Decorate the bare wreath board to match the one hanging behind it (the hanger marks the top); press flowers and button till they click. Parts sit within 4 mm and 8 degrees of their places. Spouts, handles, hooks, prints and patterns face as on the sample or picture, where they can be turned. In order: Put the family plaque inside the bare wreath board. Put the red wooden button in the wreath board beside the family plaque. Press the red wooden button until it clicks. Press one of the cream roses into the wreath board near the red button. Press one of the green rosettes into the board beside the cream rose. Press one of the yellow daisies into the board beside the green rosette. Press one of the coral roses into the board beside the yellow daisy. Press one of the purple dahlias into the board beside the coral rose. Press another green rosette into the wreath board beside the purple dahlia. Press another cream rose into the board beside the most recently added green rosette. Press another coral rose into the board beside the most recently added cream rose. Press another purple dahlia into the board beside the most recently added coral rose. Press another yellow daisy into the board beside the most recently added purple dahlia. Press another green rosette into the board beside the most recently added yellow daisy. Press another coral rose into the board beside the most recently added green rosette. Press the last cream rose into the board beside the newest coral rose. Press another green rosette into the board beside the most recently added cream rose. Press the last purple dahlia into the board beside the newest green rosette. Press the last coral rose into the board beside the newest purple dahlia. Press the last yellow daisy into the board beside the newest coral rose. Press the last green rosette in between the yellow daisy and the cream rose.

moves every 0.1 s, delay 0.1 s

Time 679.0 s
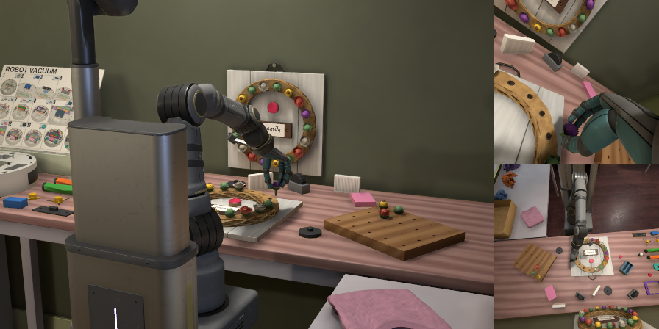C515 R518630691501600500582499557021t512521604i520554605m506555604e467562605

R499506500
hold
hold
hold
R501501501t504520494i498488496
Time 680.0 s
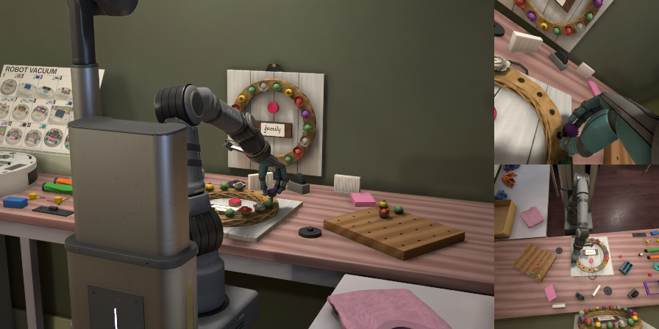C515 R518634692500600500582499557025t513518605i520556606m505556605e465562608

R501517500
R500516500
R501511500
R500507500
hold
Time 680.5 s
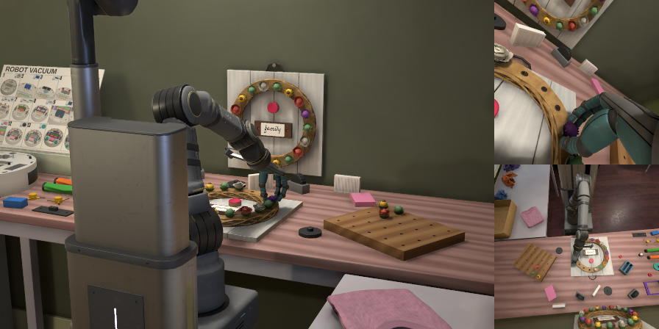C515 R518639692501600501582499557025t513518604i520556606m506556605e464563610

hold
R500502500t501513498i499492498m500496499
R500498500499499501500t501500500i500499500m500499500
R501491500499498501500t500499500i500501500m500501500
R503482499499496500500t500499500i500501500m500501500
R516474495500493500500t500499500i499502500m500502500
R533472490500489500500t500498500i499502500m500502500
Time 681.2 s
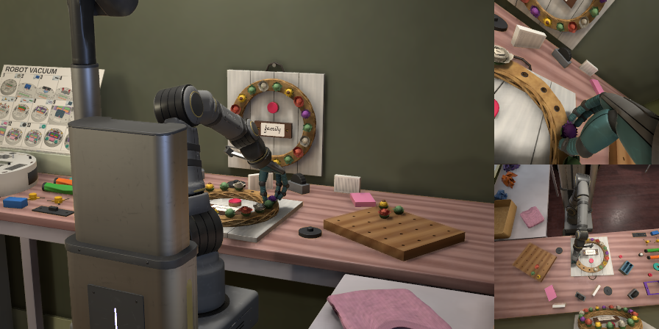C515 R518636692500600500580500559030t513516605i520558606m505558605e467562607

R551480485500486500500t500493500i500510500m500508500
R562488482500484500500t500491500i500512499m500511500
R568495479500483500500t500494500
R571498478500483500500
R572500478500483499500i500501500
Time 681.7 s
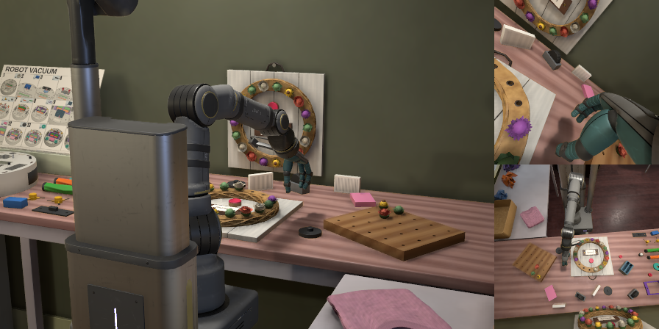C515 R539629685499600500567501574049t513508605i520570605m506569605e476562607

R573500478501483499500
R573500478501483499500t500501500
R573500477501483500500
R573500477501483500500
R571502478501483500500
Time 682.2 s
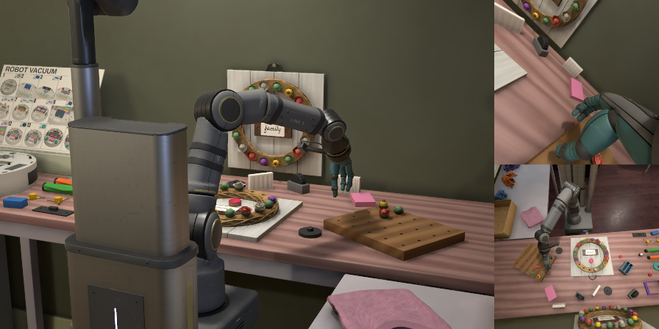C515 R567629677500600499548501587049t513508605i520570605m506570605e493569616

R561510480501484500500
R548518484501485500500
R531520489500488499500
R516518494500492499500e519517504
R506511498
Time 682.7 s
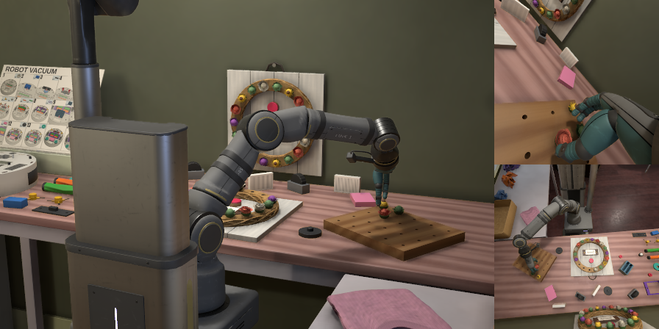C515 R588634670500600500529500596049t513509605i520570605m506570605e511581618

hold
hold
hold
R501508500t500502500i500497500m500497500
R501515500t500504500i500495500m500495500
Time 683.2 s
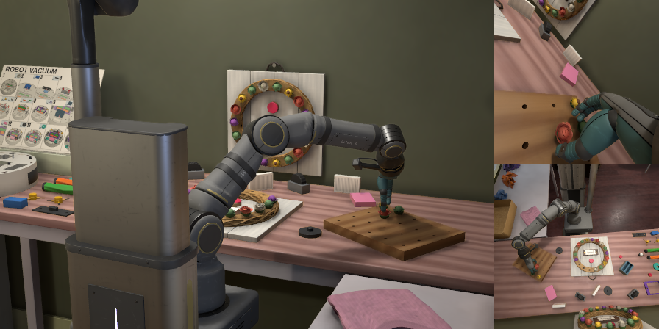C515 R589636670500600500527500596048t513509605i520570605m505570605e511581619

R501517500m500495500
R500513499t499504500i500495500m500495500
R500507500t499504500i500495500m500495500
Rt500504500i500495500m500495500
R500501500t500504500i500495500m500495500
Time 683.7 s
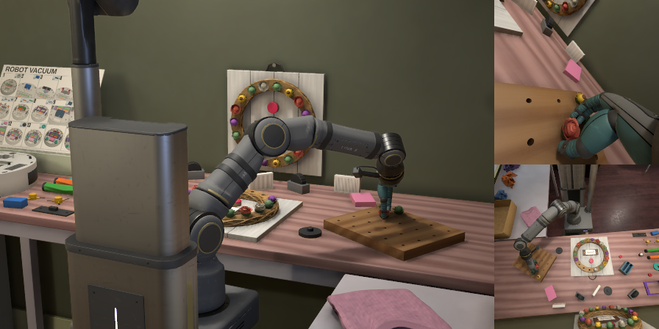C515 R589641670500600500527500596034t513515605i520562605m505562605e512582620

Rt500505500i500495500m500495500
Rt500505500i500495500m500495500
R500498500t500500499i500499500m500495500
R500491500t500505499i500498499m500498499
R499480500500501500500t501512497i499495498m500496498
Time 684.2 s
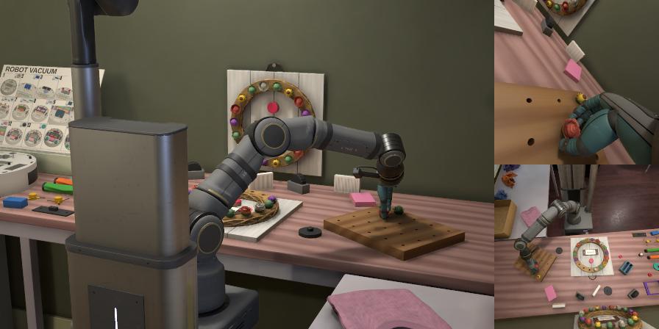C515 R589641670500600500527500596028t513517605i520558606m505557606e512582620

R496465502500503500500t501518496i499492498m500494497
R489454505500505500500t501517496
R473459512500506500500t501516496i499492498m499493497
R456472519500507500500i499492498
R441486526500507500500i499492498
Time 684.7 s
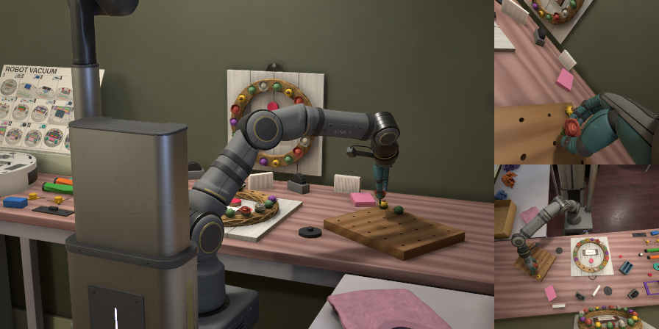C515 R582627673500600500533500594023t513521604i520556605m505556605e504576618

R435494528500507500500m500493498
R433498529500506500500
R433500529500506501500
R433500530500506501500
R433500530500507501500
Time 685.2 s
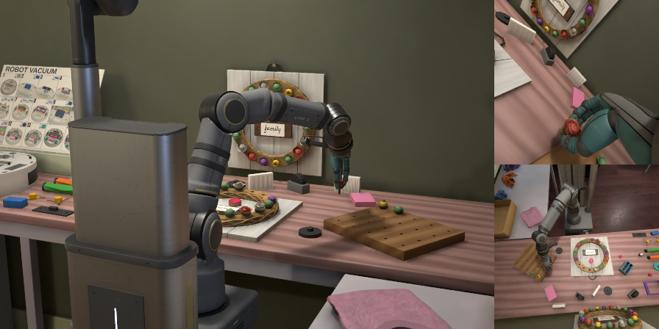C515 R556626685500600500542500591022t513521604i520556605m505555605e486566613

R433500530500507500500e469491488
R433500529500507500500e472493490
R433500530500506500500
R434501529500506501500
R443508525500506501500
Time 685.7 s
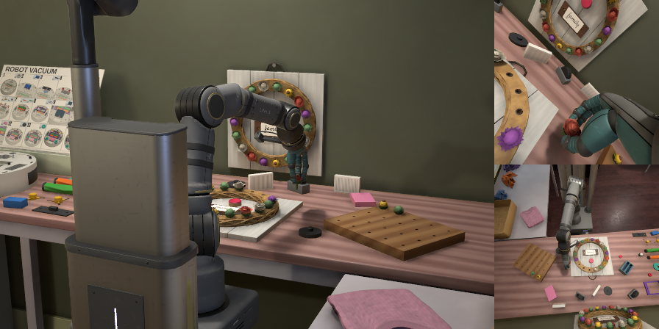C515 R529626697500600500550500587022t513521604i520556605m505555605e475563609

R454515520500507501500
R471519513
R485517507
R495511503
R499506500500501500500
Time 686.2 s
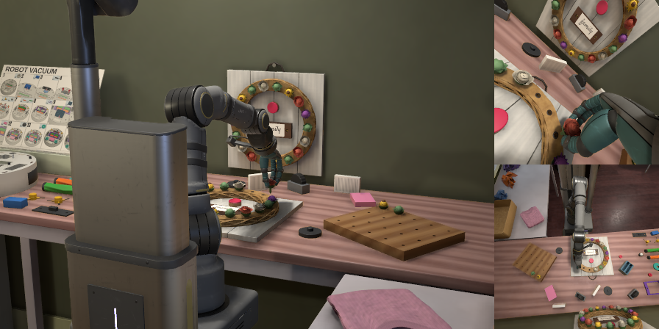C515 R517632702500600500555500583022t513521604i520556605m505556605e471563611

R500502500
hold
hold
hold
R501504501t502521494i499489497m500490496
R501509501t502523494
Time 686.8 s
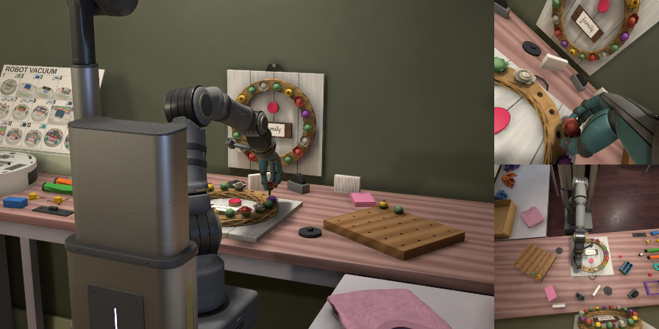C515 R517632702500600500556500583025t512519604i520557605m505556605e470564612

R501515501
R501518500t502523493
R501518500
R501516500
R500510500
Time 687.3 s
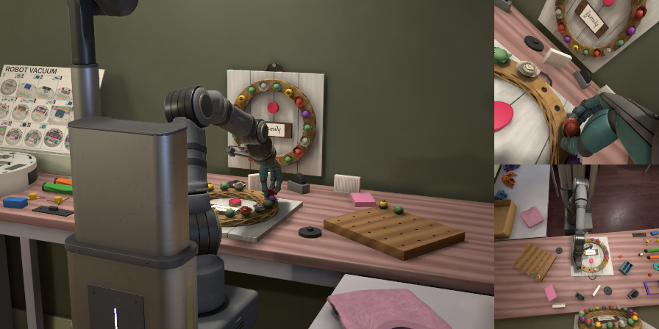C515 R517639702500600500556500583025t512519604i521557605m506557605e470565614

R500506500
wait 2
R500502500t502518496i498491498m499492497
R500498500t501506499i499497499m500497499
R500491500t500499500i500501500m500501500
R503482499500501500500t500499500i500501500
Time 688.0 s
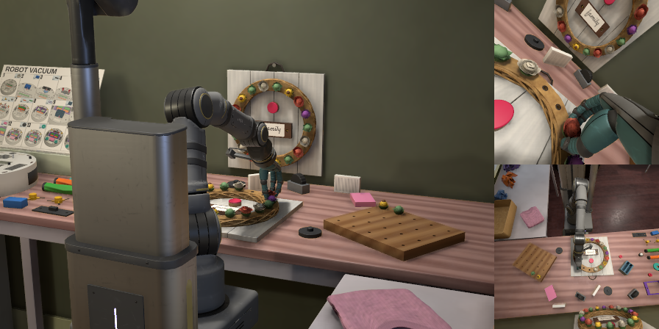C515 R517639702500600500556500583027t512518604i521557605m505557605e470565614

R516474497500503500500t500498500i500501500m500501500
R532471494500506500500t500498500i500502500m500502500
R548479492500507500500t500495500i500506500m500506500
R557488490500508500500t501491500i500511500m500511500
R562495489500508500500t501493500
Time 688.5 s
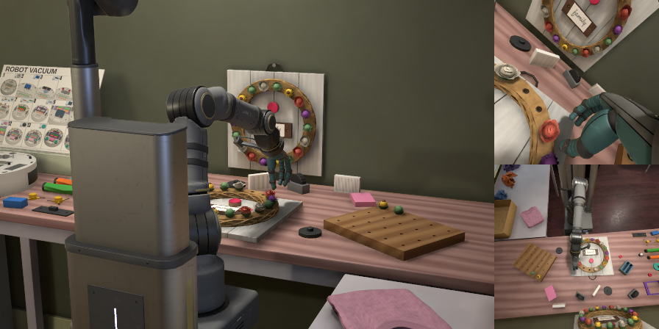C515 R527630701500600500561500580036t512514605i521562605m505562605e473565614

R563498489500508500500t501496500i499506500
R564500489500508500500
R564500489500508500500
R564500488500508499500e525516521
R564500488500508499500e528519520
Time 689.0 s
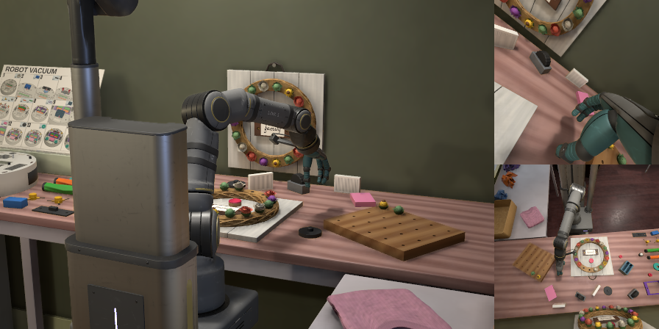C515 R552629696499600500569501572049t513508605i520570605m506570605e482569622

R564500488500508499500e531521519
R564500488500508500500e536524517
R564500489501508500500e539527515
R563502489501507500500
R555510490501507499500
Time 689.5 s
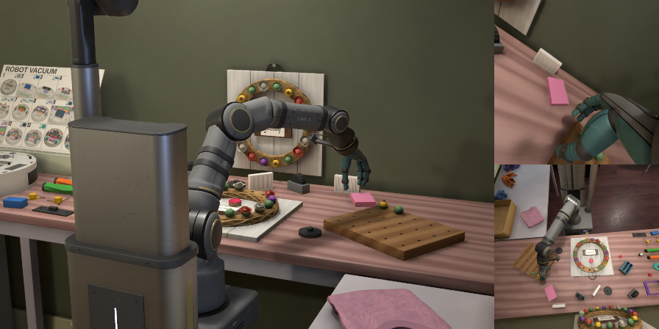C515 R578629691500600500577501564049t513508605i520570605m506570605e497579629

R545518491500507499500
R529520494500506499500
R516517497
R507511499
hold
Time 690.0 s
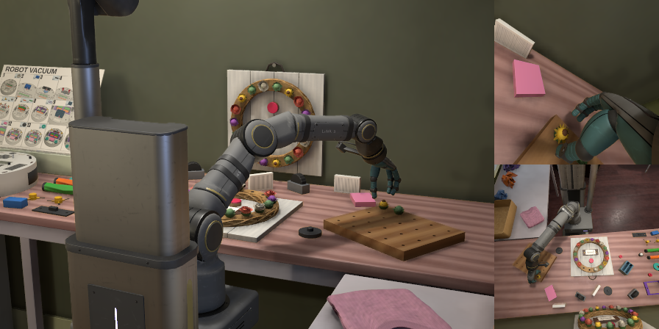C515 R592635689500600500581500558049t513508605i520570605m506570605e505587631

hold
hold
hold
R499507500t500504500i500497500m500497500
R499514500t500506500i500495500m500495500
